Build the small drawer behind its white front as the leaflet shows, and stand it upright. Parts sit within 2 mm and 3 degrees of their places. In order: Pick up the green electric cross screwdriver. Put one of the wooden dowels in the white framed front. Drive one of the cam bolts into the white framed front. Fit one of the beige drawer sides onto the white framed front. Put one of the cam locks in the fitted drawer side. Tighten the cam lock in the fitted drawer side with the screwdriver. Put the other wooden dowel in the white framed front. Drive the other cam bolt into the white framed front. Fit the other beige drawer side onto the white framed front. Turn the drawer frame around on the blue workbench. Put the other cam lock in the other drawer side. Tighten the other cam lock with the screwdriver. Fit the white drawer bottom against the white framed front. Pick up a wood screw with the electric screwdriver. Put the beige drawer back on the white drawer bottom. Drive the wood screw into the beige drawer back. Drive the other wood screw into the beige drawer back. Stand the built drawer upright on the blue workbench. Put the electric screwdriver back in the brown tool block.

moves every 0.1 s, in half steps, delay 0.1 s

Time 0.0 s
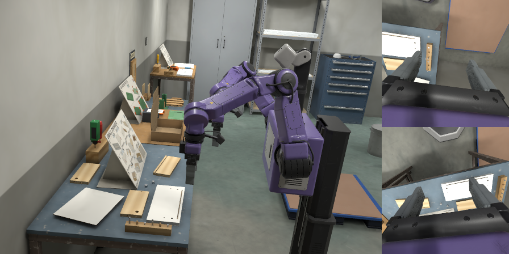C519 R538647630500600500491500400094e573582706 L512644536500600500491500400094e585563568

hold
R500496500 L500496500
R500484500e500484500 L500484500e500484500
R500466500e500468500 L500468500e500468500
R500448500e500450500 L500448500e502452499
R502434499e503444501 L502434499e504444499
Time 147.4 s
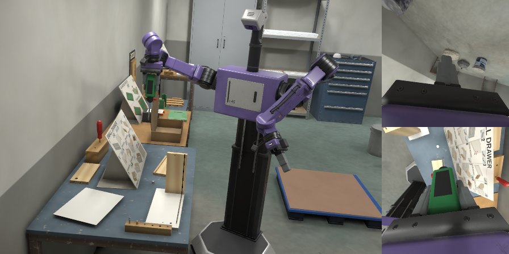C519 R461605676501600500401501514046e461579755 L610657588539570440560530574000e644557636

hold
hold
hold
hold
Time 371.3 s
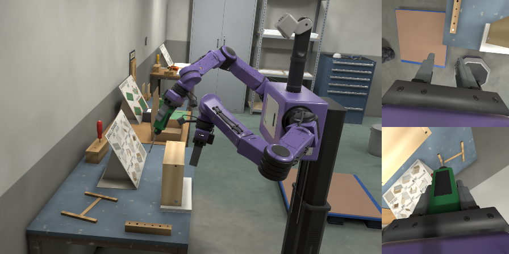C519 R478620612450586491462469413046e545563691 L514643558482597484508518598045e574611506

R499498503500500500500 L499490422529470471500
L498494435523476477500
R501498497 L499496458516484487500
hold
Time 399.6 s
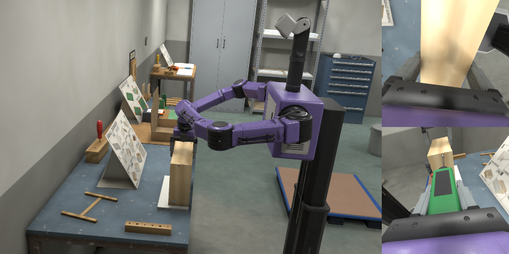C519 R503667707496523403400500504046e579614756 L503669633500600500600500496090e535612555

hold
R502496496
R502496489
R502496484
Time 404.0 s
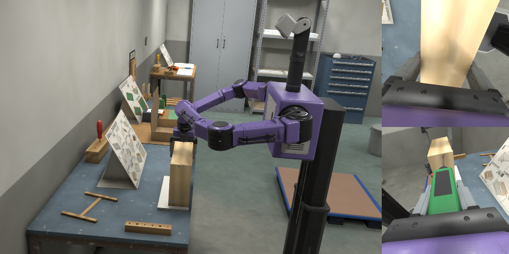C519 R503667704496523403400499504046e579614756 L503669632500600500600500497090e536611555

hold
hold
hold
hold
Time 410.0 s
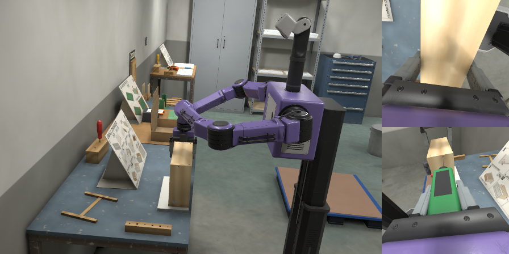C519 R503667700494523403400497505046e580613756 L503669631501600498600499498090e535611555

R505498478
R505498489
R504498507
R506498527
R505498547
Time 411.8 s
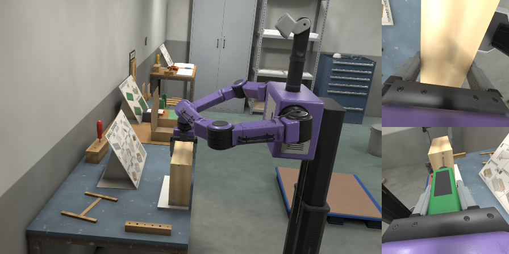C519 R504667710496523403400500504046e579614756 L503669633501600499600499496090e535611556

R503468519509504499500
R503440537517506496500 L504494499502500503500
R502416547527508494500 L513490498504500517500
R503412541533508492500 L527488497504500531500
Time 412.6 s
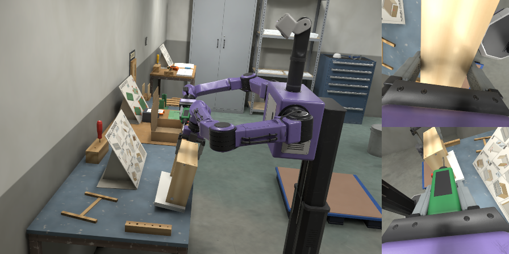C519 R504650718492547412401504511046e589604761 L509667632477597500597523497090e536611550

R501436504537510490500 L538510499504502550500
R501436504538510492500 L538516499504502550500e502506499
R501436504537510490500 L535522499503502548500e498506508
R501436504536510493500 L535528499502502547500
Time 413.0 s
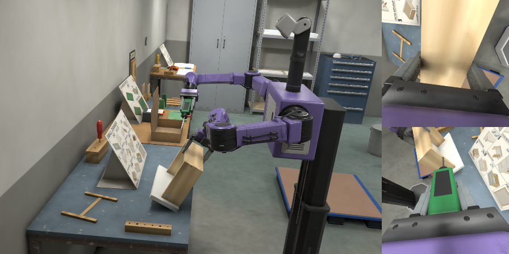C519 R504640719490565425402506518046e593601762 L515669632451587502587549498090e537610548

R501436504536510493500 L533534500502502547500
R502436506536510493500 L532538501502502547500
R502436506537510490500 L527544501502502547500
R502436506537510490500 L523548499501502545500
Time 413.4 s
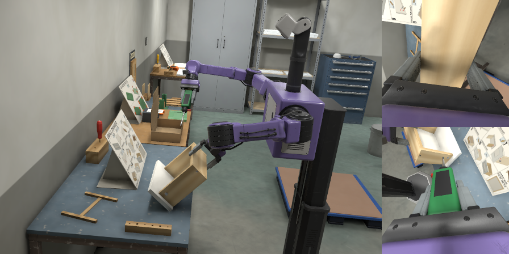C519 R504630720489580440403505525046e593597762 L520675632428570503570572498090e536610553

R502434506537510490500 L521554498501502545500
R502434506536510493500 L516558499501502545500e499526594
R504432507536510493500 L512564500501500545500e508538603
R504434507536510493500 L507568500502500544500e516546604
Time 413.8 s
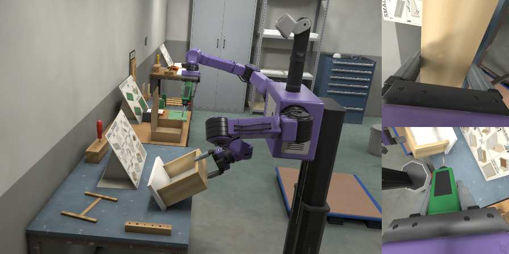C519 R504620721490591459405504532046e590592760 L523684632412547504547588498090e534611568

R503432505537510490500 L503572501501500542500e526550609
R502434506537510490500 L498574501501502542500e535560601
R502432506537510490500 L496566501500502536500
R502436506535508491500 L493556500501502531500e535566546
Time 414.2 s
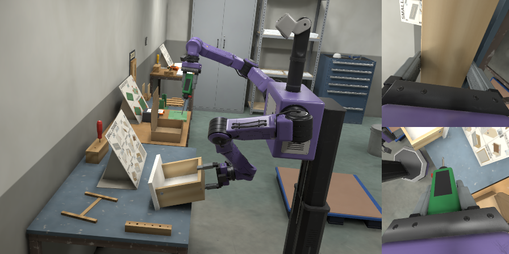C519 R505609722493597479407502538046e585585757 L523695632402521504521598499090e538619587

R502452503527506494500 L493544500501500523500e528562517
R503472501 L492538498500500519500e525562498
L492536498501500516500e523560492
L492534498501500516500e524558489
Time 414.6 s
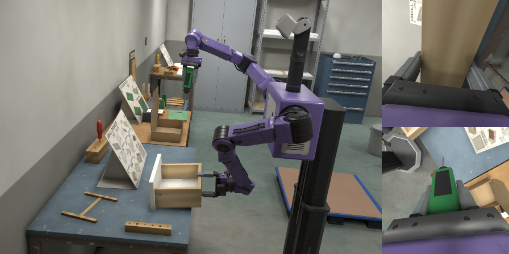C519 R505602723495600493409499541046e582577753 L522703632400506504506600500090e544629594

hold
L497512499501500504500
hold
hold
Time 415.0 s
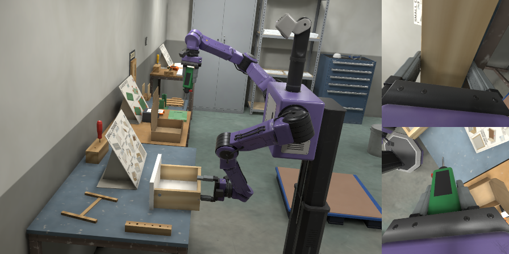C519 R505602723496600493409499541046e582577753 L521706632400499504499600500090e547637594

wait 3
L499500498
R499498498
hold
R497498499
hold
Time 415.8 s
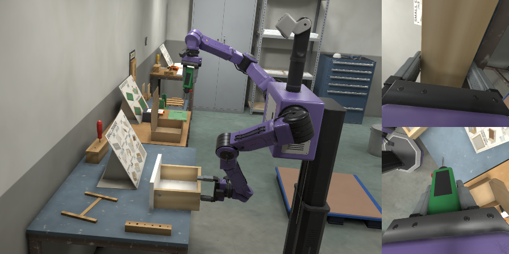C519 R505602723496600493409499541046e581577753 L521706632400498504498600500090e548637594

hold
hold
L500496500500500500500
hold
hold
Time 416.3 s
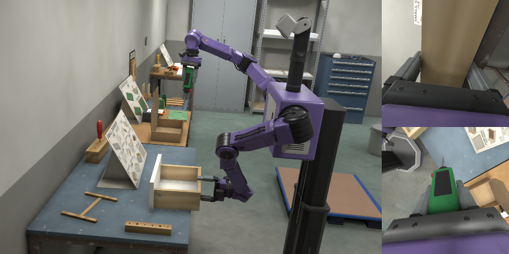C519 R505602723496600493409499541046e581577752 L521706632400498504498600500090e548637594

hold
L500500500500500500510
hold
hold
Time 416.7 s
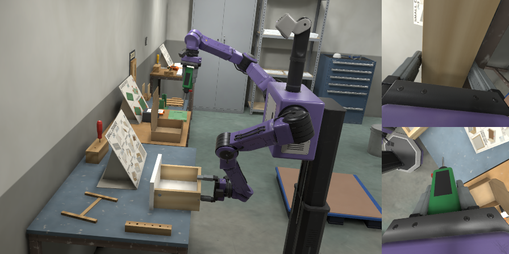C519 R505602723496600493409499541046e581577752 L521706632400499504499600500094e547637594

L502500499
hold
L512502497500500500500e501504497
L526504495501500497500e502508496
L537504495e506508501
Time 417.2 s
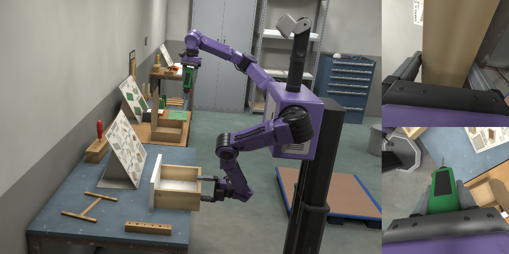C519 R505602723496600493409499541046e581577752 L522706632400499504499600500094e547637594

L543502496
L535500499
hold
hold
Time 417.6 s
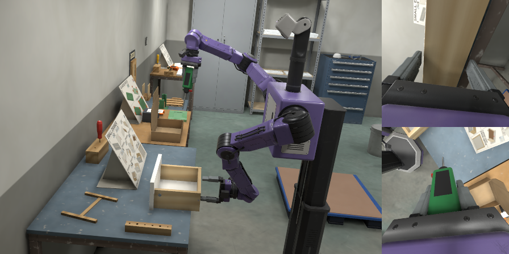C519 R505602723496600493409499541046e581577752 L528707632400500505500600500094e549638596

hold
hold
L502500499500500500460
L502500499500500500460
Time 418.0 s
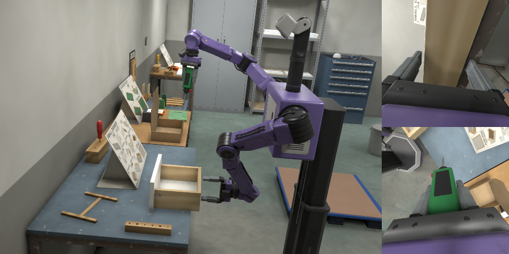C519 R505602723496600493409499541046e581577752 L528707632400500504500600500094e549637597

L502500499500500500460
L500500500500500500475
hold
hold
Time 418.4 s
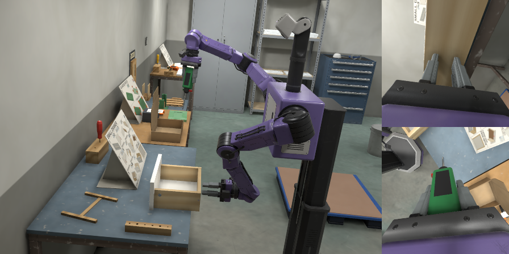C519 R505602723496600493409499541046e581577752 L528707632400500505500600500030e549637597

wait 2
L497500499
L483500499e493510471
L471500500e489520447
L461498499e489526433
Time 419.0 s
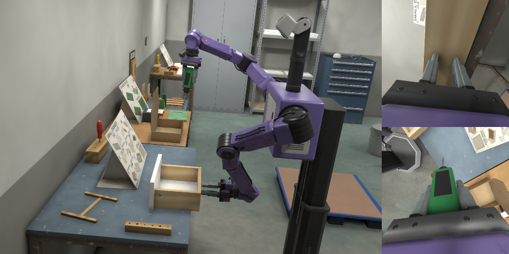C519 R505602723496600493409499541046e581577752 L527707632400500504500600500030e549638596

L458498499e492524436
L457498500
L455498501
L455498501
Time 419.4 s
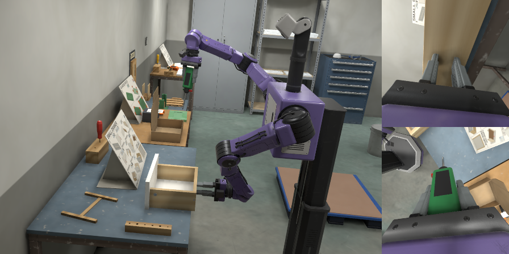C519 R505602723496600493409499541046e581577752 L521707632400500504500600500031e547641586

L460500500
L472500501
L494498499
L528498499
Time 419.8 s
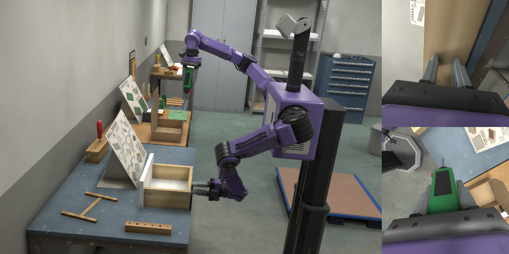C519 R505602723496600493409499541046e581577752 L515707632400500504500600500030e547642583

L549484494e499492513
L550452489e486480490
L532414484e473470451
L512386478e470474407
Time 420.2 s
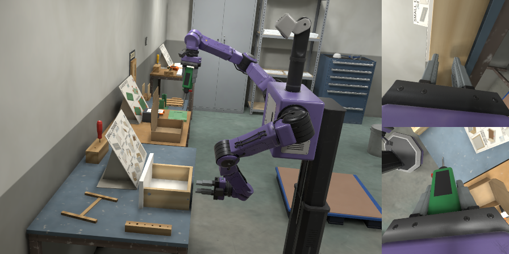C519 R505602723496600493409499541046e581577752 L522703631400500505500600500030e546640584

L496372476e481484376
L485366474e494492363
L474364472e505492365
L463368469e512488373
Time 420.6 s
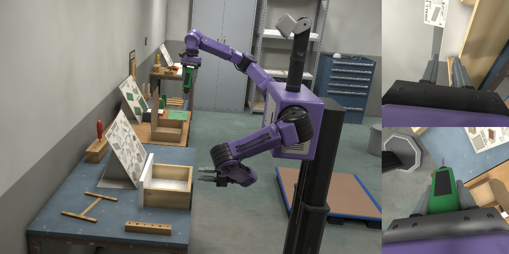C519 R504602723496600493409499541046e581577752 L522684628400502505502600500030e542636567

L448374465501500504540e511472385
L433384460501500504540e501446406
L422392458501500504540e493422423
L417396457499500503524e493410431
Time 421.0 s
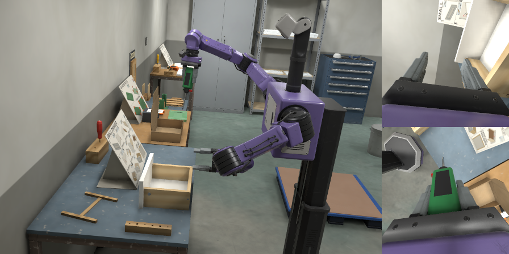C519 R505602723496600493409499541046e581577752 L513664622400501504501600500070e543632548

L425410463501500502500
L452440474
L477470487
hold
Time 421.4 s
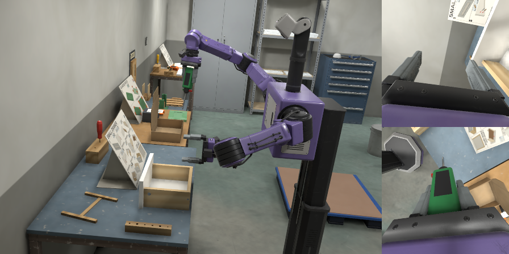C519 R505602723496600493409499541046e581577752 L502651617400500505500600500094e542620538

hold
hold
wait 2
B502500500
B509500500
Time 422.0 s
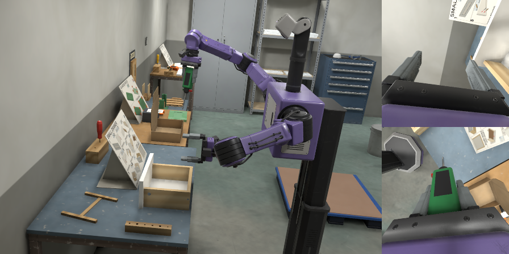C519 R505602723496600493409499541046e581577752 L502650616400500504500600500094e543619537

B521500500
B535500500
B547500500
B556500499
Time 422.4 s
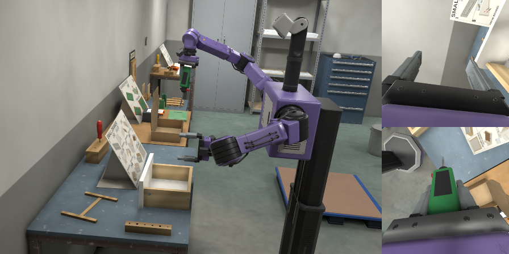C519 R499601723495600493409498541046e574577753 L496649617400499505499600500094e535619538

B563500499
L500500500 B569500499
B571500500
B570500500
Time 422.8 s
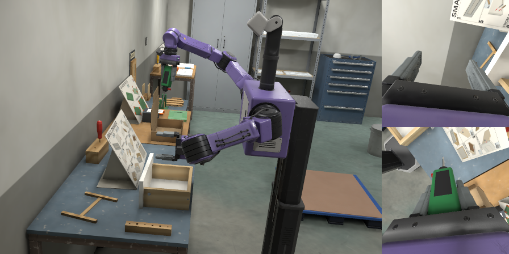C519 R474602724496600493409499541046e550577754 L471650618400500505500600500094e511619539

B567500500
B561500499
B552500499
B541500500
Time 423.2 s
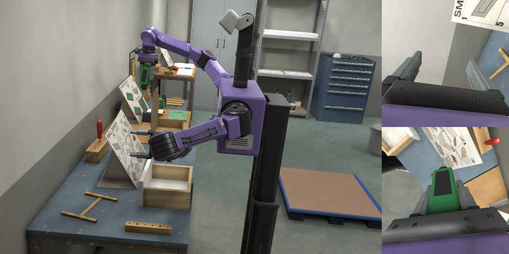C519 R446603725496600493409499541046e524577755 L443651619400500505500600500094e485619540

B530500500
B516500500
B505500505
B500500518
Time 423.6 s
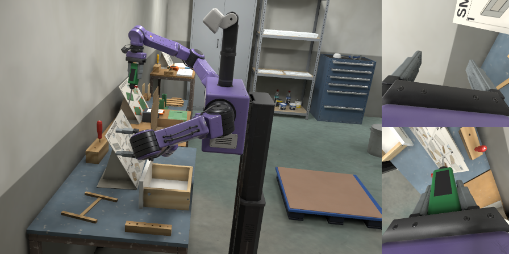C519 R433603726496600493409499541046e511577755 L430651620400500505500600500094e472619541

R509492496 L508496497 B499500537
R500496493 B500500554
B500500567
L497502492 B500500573
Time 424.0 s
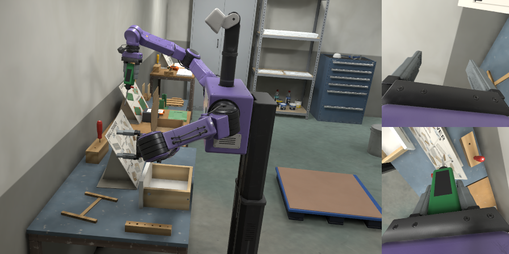C519 R428602716496600492406499534046e501577751 L433650610400500496500600500094e480619534

B500500573
B500500567
B500500555
B499500540
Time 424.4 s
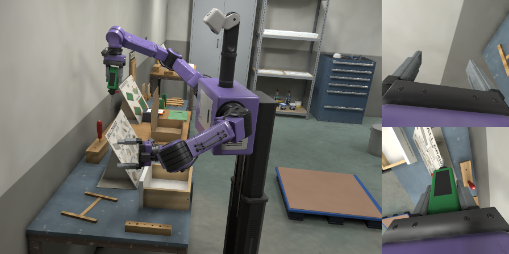C519 R413602688498600492401499514046e478577738 L439650585403500477500600500094e500619520

L499500503 B500500521
R501498504 L498500504
R502498506 L499498506
hold
